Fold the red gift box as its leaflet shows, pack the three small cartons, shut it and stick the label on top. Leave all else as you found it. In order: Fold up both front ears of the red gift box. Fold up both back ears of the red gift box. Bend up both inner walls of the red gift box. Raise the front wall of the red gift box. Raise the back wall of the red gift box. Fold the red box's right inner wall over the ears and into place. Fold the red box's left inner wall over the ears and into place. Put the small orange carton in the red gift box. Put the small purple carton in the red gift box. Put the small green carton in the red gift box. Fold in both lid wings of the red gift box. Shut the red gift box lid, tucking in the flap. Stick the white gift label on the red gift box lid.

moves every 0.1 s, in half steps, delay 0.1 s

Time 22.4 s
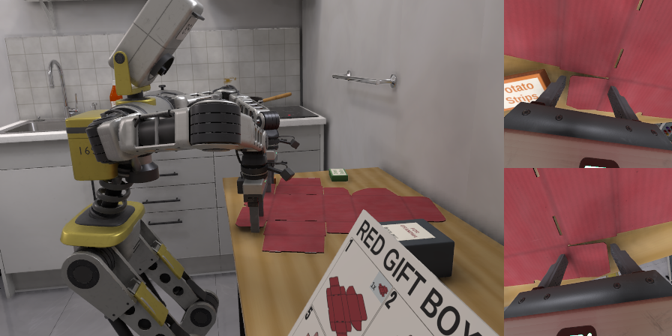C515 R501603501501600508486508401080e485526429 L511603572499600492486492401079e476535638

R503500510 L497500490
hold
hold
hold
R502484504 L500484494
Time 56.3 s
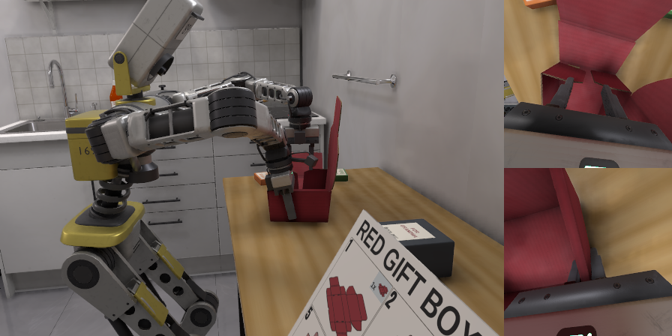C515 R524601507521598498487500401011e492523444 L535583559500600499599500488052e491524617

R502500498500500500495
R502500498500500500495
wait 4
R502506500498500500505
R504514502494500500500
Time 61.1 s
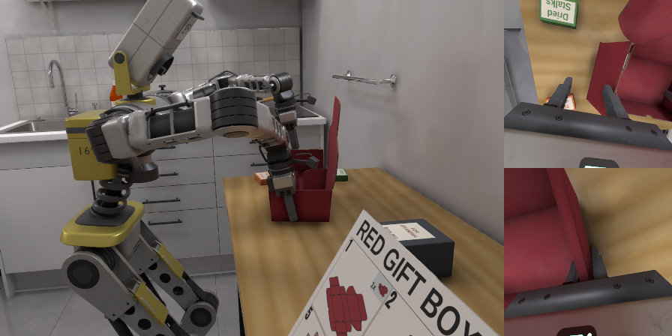C515 R525602507520598497488500401015e492523445 L534573580521598498488500401057e475523637

L493512432e533488462
L495520432
R500510498 L495530436
L494536442500500502506
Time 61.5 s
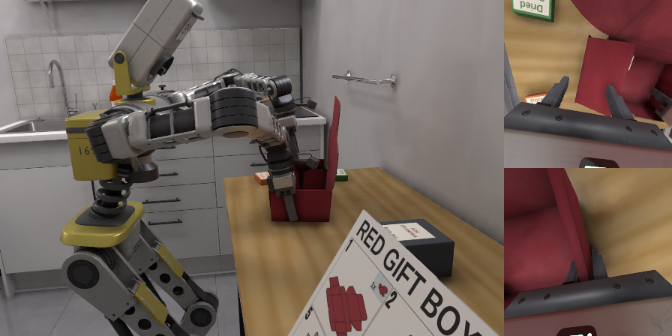C515 R525602507520598497488500401015e492523445 L532575565521598498488500401069e482521629

L495538458
L498536476500500500496
L499532490
L500530496500500500482
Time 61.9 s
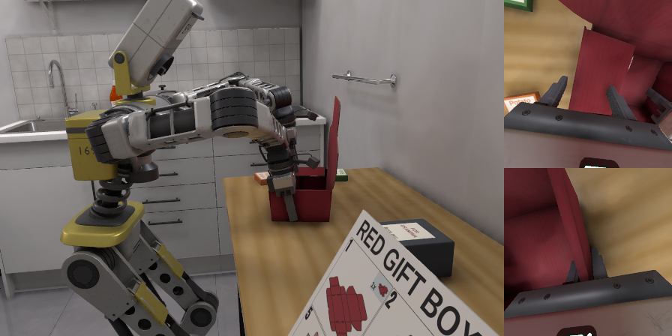C515 R525602507520598497488500401015e492523445 L531583557521598498489500401071e488524623

L502532498
L500540496500500502488
L500558498
L500574502500500500495
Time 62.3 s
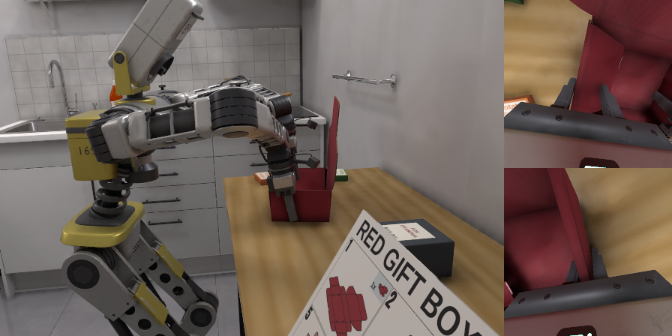C515 R525602507520598497488500401015e492523445 L531590557521598498489500401045e489526623

L500568504
L500548504
L502522504
L502508504500500500485
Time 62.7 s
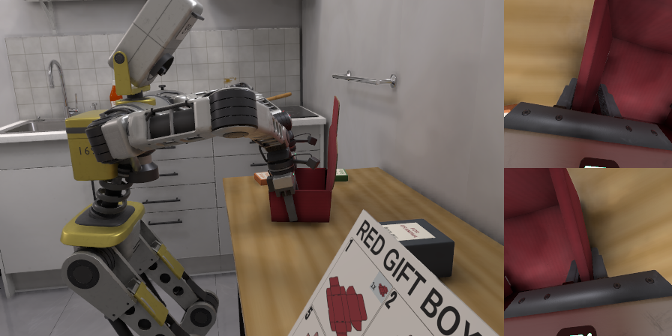C515 R525602507520598498488500401015e492523444 L531601557521598498489500401040e490532622

L503500508
L503500510500500500490
L503500516502500500490
L503500518504500500490e496492504
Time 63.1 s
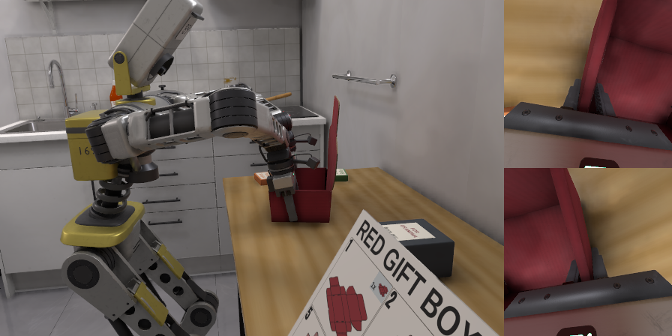C515 R525602507520598498488500401015e492523444 L531601559521598496489498401025e489533624

L503500514504500500490e496490504
L503500510504500500490
hold
L502500504504500500493
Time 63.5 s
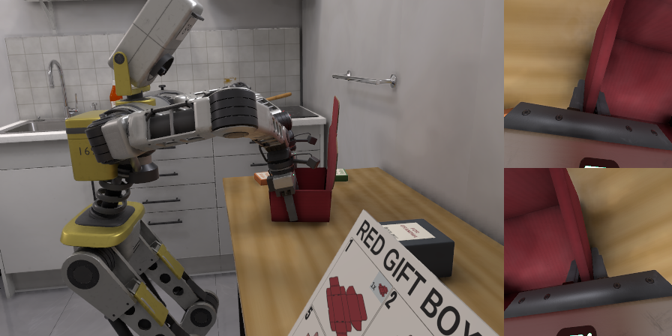C515 R525602507520598497488500401015e492523445 L531601561521598496488499401014e488532625

L502500504504500500493
L502500500500500500495
L502500500500500500495
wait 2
L504508498502500500505
L504516496506500500500
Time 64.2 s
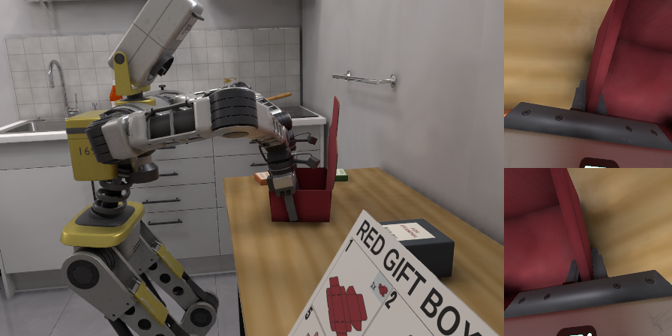C515 R525602507520598497488500401015e492523445 L531601561521598498488500401009e488532625

L504524496508498499500
L502534498510496499500
L500540500512496499505
L500544500
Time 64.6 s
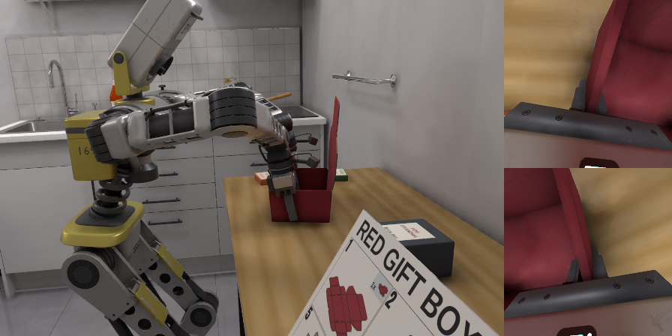C515 R525602507520598497488500401015e492523445 L532602561522598499488502401010e489532624

L498544500510496501505
L498542498510498501510
L498542498510498501505
hold
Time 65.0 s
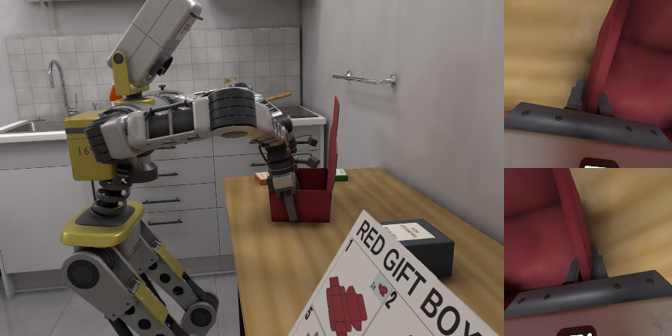C515 R525602507520598497488500401015e492523444 L532603561522598501488504401021e489532623

hold
hold
hold
R502510500500500498496 L502534496504498498496
R504504500 L502516496498498498500
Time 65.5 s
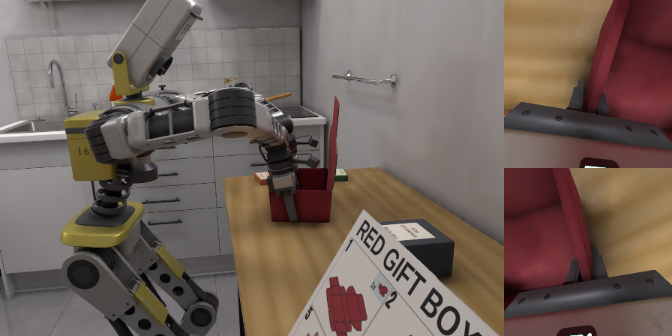C515 R525602507520598497488500401015e492523444 L532603561521598502488504401016e489532622

R506498500500500498495 L502498498494498498497
L502494500496500496500
R506500502500498498497 L504496498498500496497
R515500491500494500500 L505498488500494496500
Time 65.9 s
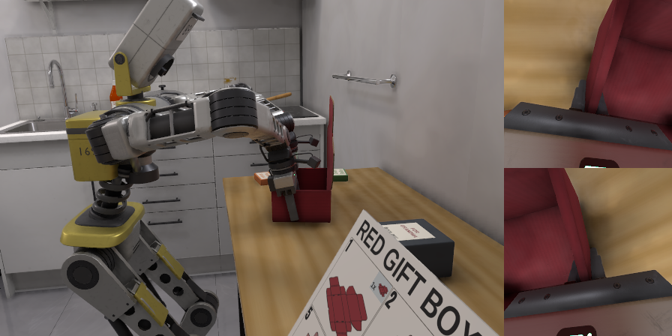C515 R525602507520598497487500401011e492523444 L532602561519598498488500401010e488533624

R529500482500488500500 L508500477500488498497
R534500475502486500500 L510498471500486498500
R532500478502488500497 L510498473500488498500
R521500488500492500500 L507500481500492498500
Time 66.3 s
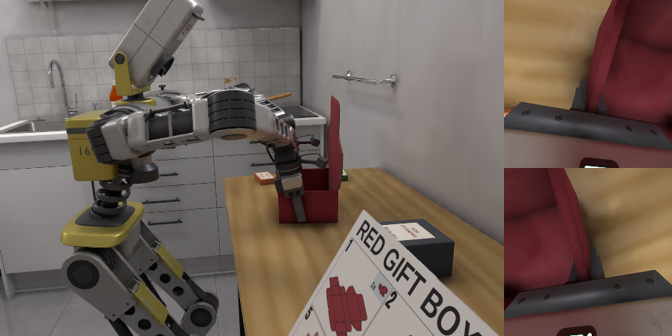C515 R530602503521598498494500400009e491524442 L533602557520598499494500400009e491533621

R508500497500496500505 L503500492498498498505
R500500504 L502498498498500498500
R500500504500500500515 L500498498500500500515
R500498502
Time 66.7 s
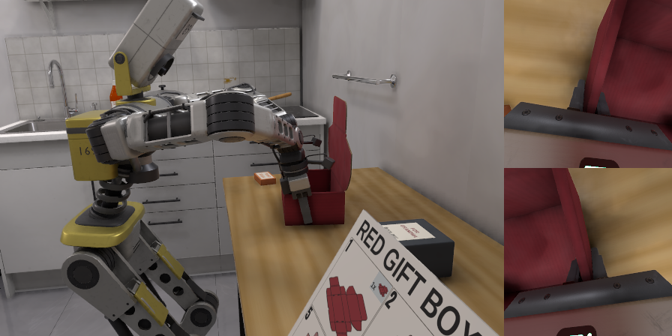C515 R533602501521598499498500400014e491524441 L534602555521598500498500400014e492533619

L500500500
hold
L500500500
hold
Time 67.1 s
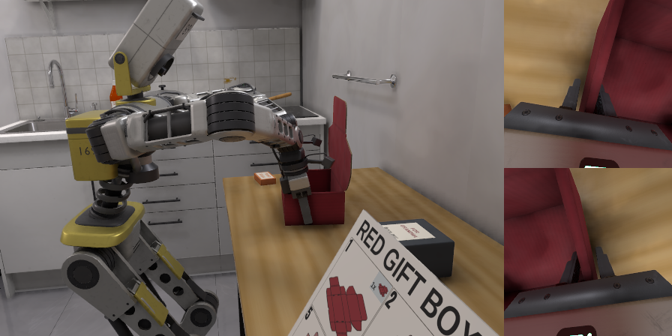C515 R533601501521598499498500400029e491524441 L534601555521598500498500400029e492532618

hold
L500500500
hold
L498500500
R498500500
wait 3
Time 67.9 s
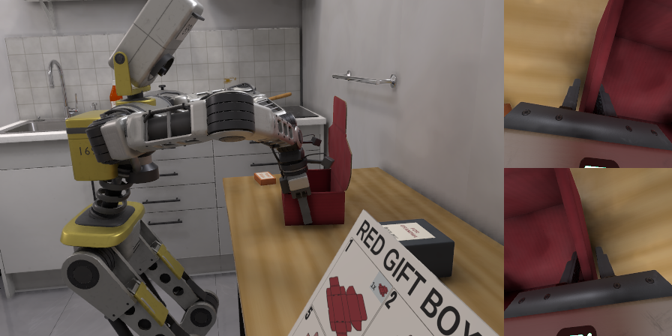C515 R533601501521598499498500400029e491524441 L534601555521598500498500400029e492532618

R502454500500500500503 L502456500500500500503
R504406498500502500506e485452493 L504412498500500500507
R504386494e479444489 L502390498
R503398486500506502513e479454489 L498402504500498502523
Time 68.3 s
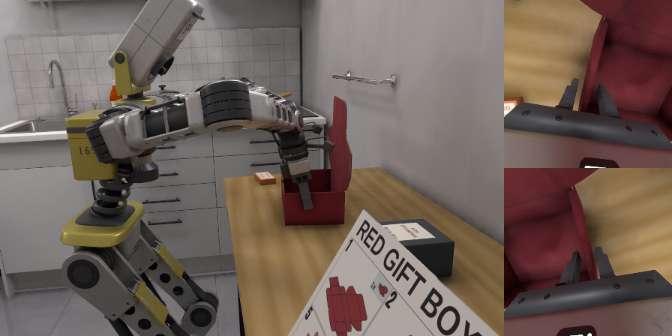C515 R533588501522598499497500400029e489519440 L535589555521598500498500400036e491528619

R509432457502518504500e476474474 L484436535499490508500
R513466427504530504520e473492458 L467474571499484512517
R514488413504538504500e470502452 L454508590499480514500
R514494411504540504507 L450526590499482514512
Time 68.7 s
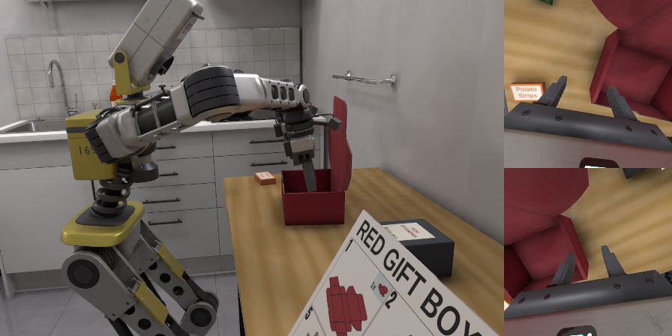C515 R535576490519598498482502402049e484513434 L530578565515599500506500400076e486522625

R516496411502540504500 L446538586499484514500
R516496411502538504507 L448542584499486510511
R514494411504538504500 L448546582499488510500
R514494411504538504506 L448546580499490510511
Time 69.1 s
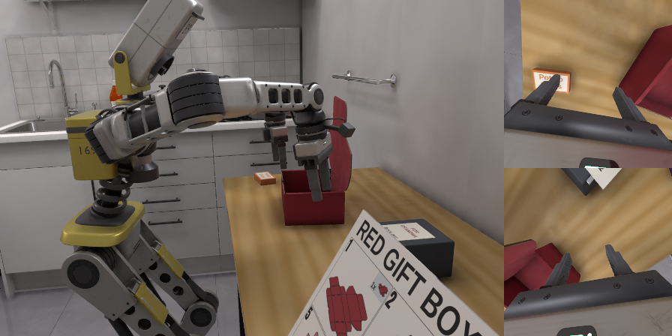C515 R538575471515599496454504411063e478514425 L519586583507600500518499402099e474527639

R514494411502538504500 L448546580501490508500
R514496413502538504507e481502481 L451544576501490508500
R514500415504538504500e483502483 L467528546500492506500e457508521
R512504415504538504507
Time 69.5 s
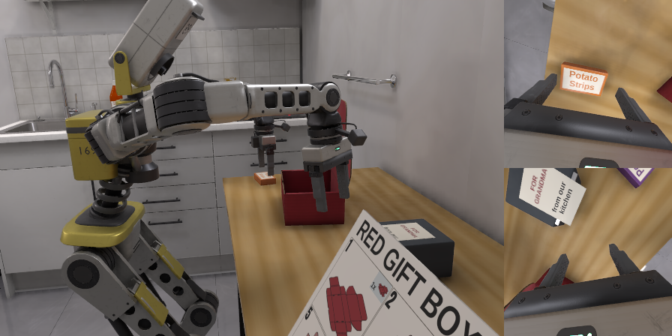C515 R541573452511599495431504428076e473516419 L508595599500600500525500403110e458533650

R512512417504538504500
R510520421504538504507
R509528425502538504500
R507534425502538504506
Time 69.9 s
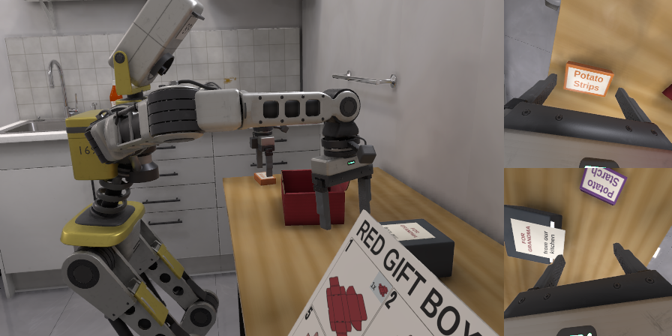C515 R544576434507600496413504451090e471519416 L507596600500600500526500403110e457533651

R507538427504538504500
R507538427504540504507
R509538427502538504500
R509538427502538504507
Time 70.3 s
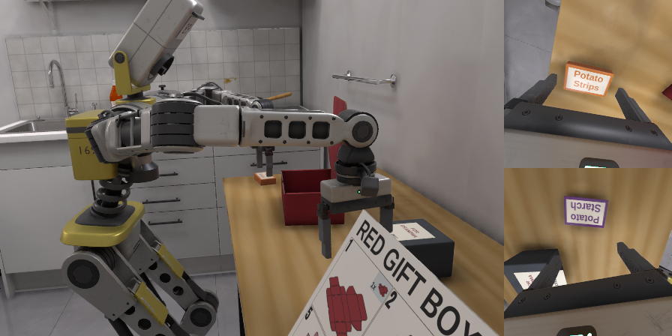C515 R545584418503600498402502478103e471524415 L507595600500600500526500403110e457533651

R507538429504538502500
R507536433504536502500
R505522458502522502500
hold
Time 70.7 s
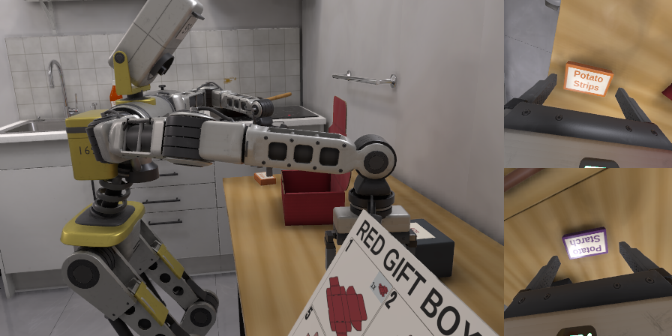C515 R547592404500600500400500505110e476530418 L507595600500600500526500403110e457533650

R500498500
hold
L500502500
L500518502
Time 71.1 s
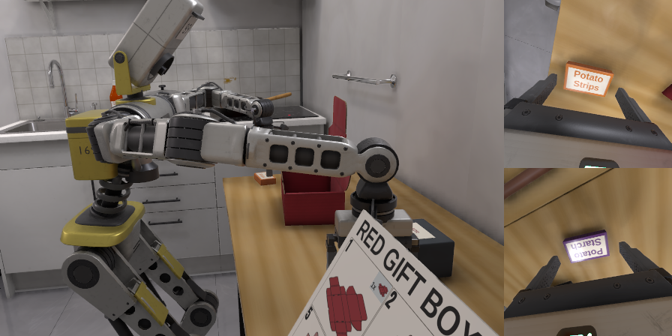C515 R547592404500600500400500506110e477530419 L507595600500600500526500403110e457533650

L498534502
L498538502
L500532500
L500518500
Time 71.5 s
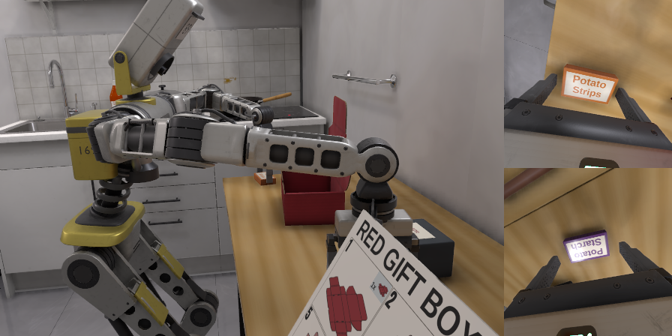C515 R547592404500600500400500505110e476530418 L507602600500600500526500403110e457534650

hold
hold
L500500500500500500476
hold
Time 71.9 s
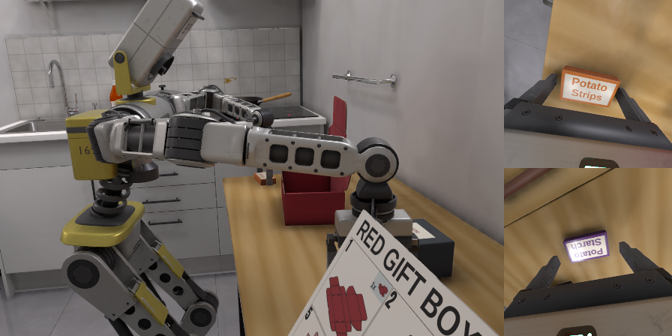C515 R547592404500600500400500505110e476530418 L507603600500600500526500403107e457535650

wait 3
L500500500500500500495
hold
hold
L505462490500494500500
L512424475500486500500
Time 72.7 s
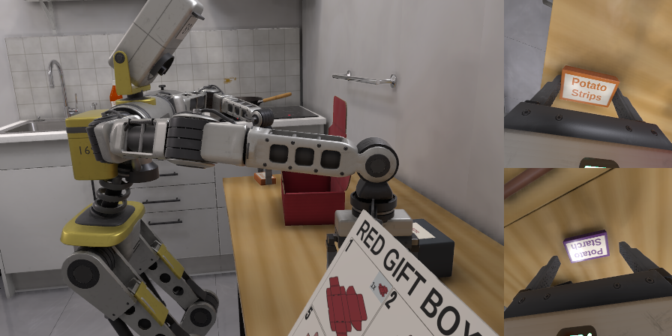C515 R547592404500600500400500505110e476530418 L507603600500600500526500403089e457535650

L521420454500476500500
L528438438500468500500
L531448432500464500500e561464457
L531450430500464500500
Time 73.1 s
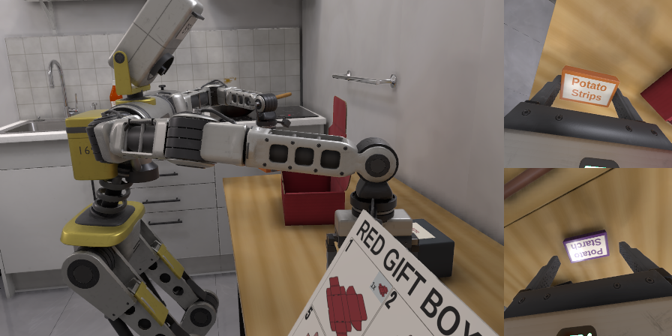C515 R547592404500600500400500505110e476530418 L511589591500600500541500409089e465530646

L531454428498464500500
L529460424498464500500
L528470420500464500500
L528478414500464500500
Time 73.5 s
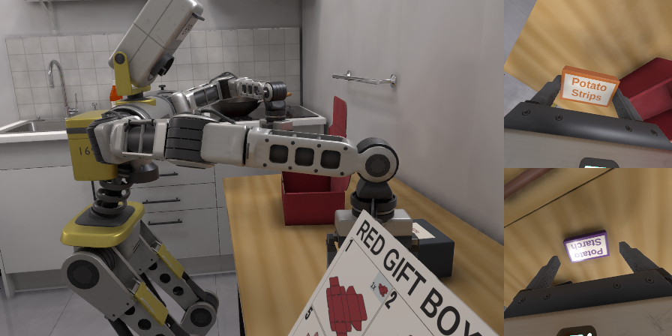C515 R547592404500600500400500505110e476531418 L518579576500600500564500423089e477523635

L527488408500464500500
L527496406500464498500e549482422
L527500404500464498500e544484417
L525500402498462500500e540490413
